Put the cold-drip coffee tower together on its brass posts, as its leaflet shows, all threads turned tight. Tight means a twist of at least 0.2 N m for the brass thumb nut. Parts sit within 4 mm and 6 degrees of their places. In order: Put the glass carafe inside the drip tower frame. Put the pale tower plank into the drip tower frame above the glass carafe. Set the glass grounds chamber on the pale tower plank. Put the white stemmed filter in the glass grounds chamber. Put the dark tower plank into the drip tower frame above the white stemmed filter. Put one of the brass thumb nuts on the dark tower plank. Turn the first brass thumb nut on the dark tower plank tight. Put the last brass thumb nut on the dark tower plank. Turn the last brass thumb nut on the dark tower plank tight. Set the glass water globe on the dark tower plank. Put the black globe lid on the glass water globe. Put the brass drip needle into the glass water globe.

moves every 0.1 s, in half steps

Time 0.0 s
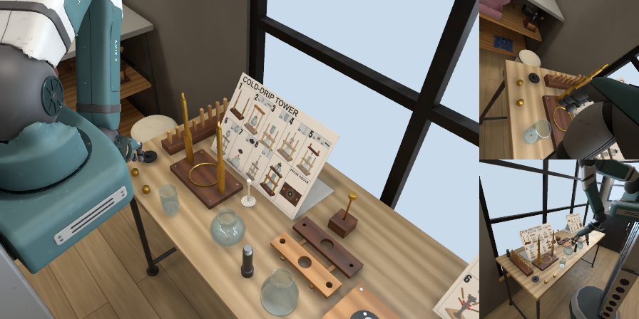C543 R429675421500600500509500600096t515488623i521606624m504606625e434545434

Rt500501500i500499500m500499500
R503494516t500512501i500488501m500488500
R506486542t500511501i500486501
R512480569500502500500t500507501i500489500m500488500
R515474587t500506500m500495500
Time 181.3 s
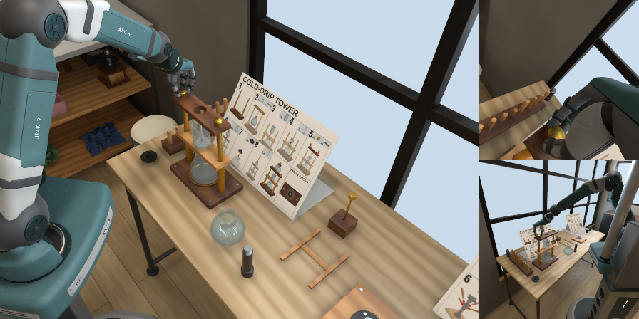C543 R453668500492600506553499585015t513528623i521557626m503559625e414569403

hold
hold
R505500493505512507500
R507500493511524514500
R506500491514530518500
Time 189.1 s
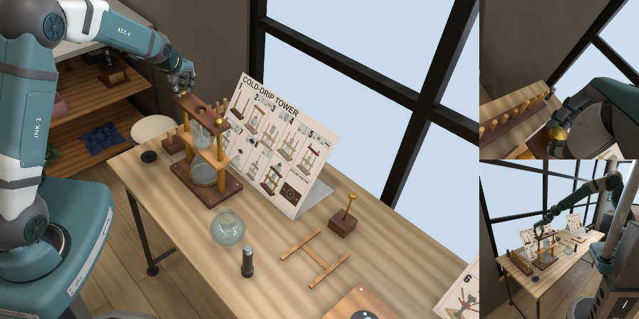C543 R453668500491599506555500584013t508529623i522554625m503561625e414569403

hold
hold
R507500495505514507500
R507500495511526514500t517538482
R509500492514532520500
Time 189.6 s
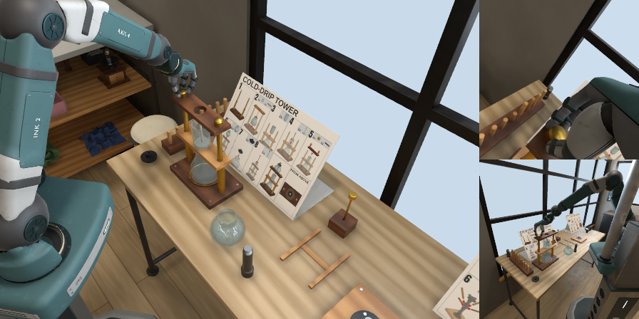C543 R453668500486598512563500578014t509529623i522554625m503562625e414568402

R509500492514532520500
R509500492516530517500
R508500490518528517500t510535483i497476487
R503500483511520512500t494521489i497475487m501486495
R499500484t494519490m501487495
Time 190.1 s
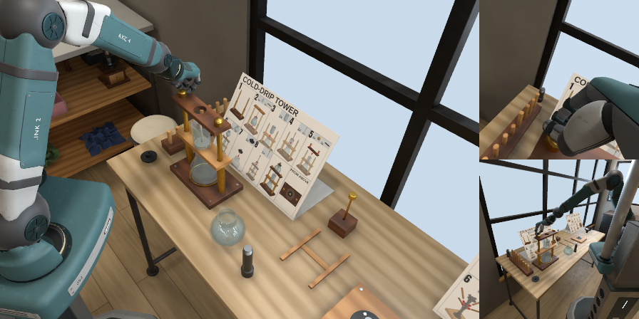C543 R454668501478594528577499563000t527547618i521552625m504558624e414568401

Rt494519490i497473486
Rt494520489i497472486m501485494
Rt496520490i497475488
R499500484t494510496i498484492m500493497
R497498484t492490503i500505499m500507499
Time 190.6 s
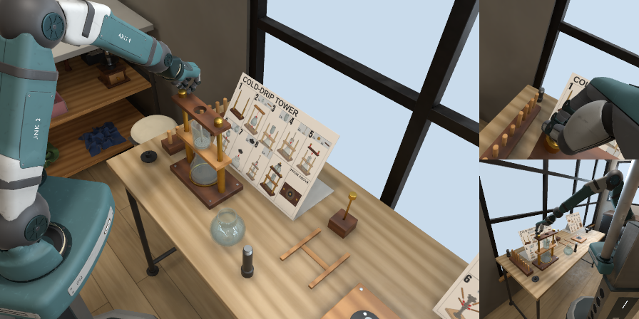C543 R455667501478594528578500563000t527546619i522552626m504557625e414568401

Rt489474505i500520500m500514500
Rt489471505i500518500
R500504492500500500500t487469505i499517500m500512501
R502504500t489481500i499507499m500506500
Rt497497500
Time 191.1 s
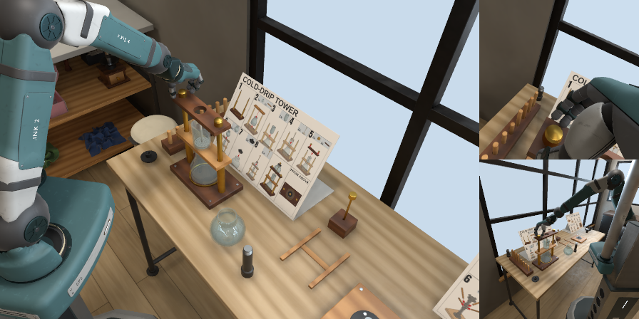C543 R454667499478594527578500563045t513514624i521573625m504573625e414567400

Rt501504500
R500496500t502500500i500506500m500507500
R500482500t501487500i500517500m500516500
R500460500
R503436495i500510500
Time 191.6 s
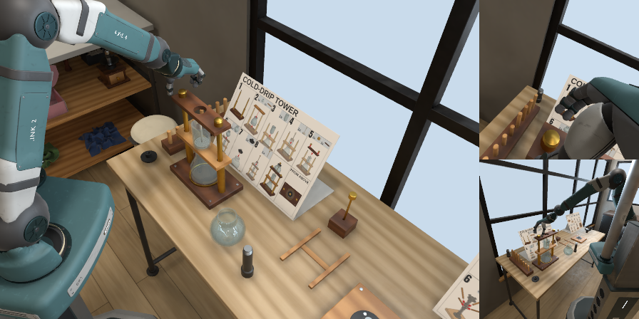C543 R454662499478594528578500563068t515505624i521589625m504588625e413566398

R509420486
R524420467497502496500
R540432447495502495500
R554460426493504493500
R564488414490506492500
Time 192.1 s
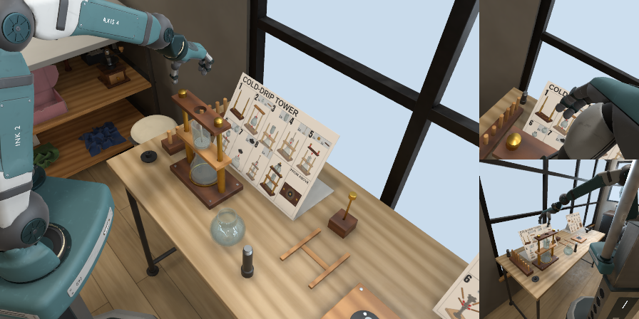C543 R463647487483595525580499561072t515503624i521590625m504590625e410561387

R565508405490506490500
R561520400488504490500
R554526395488504490500
R550526394488506492500
R545526391488506492500
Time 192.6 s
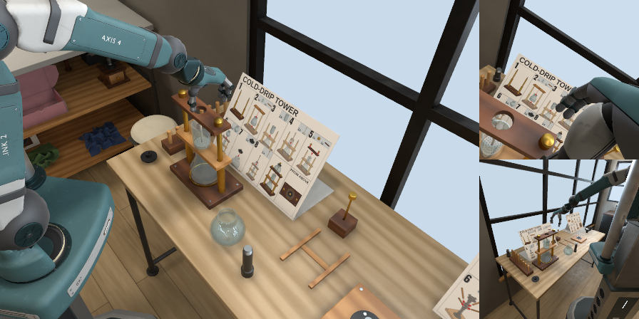C543 R477652461491598516582498557072t515503624i521590625m504590625e409558377

R541528390486504493500
R534530387486504493500
R529534388486504493500
R521546392486504493500
R516562399487504495500
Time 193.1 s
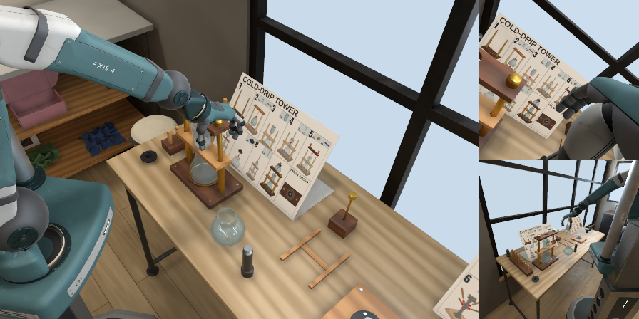C543 R483661434498600506584499554072t515503624i521590625m504590625e406557370

R512582416489504496500
R511598434491502496500
R507608456493502497500
R505612473
R504606487
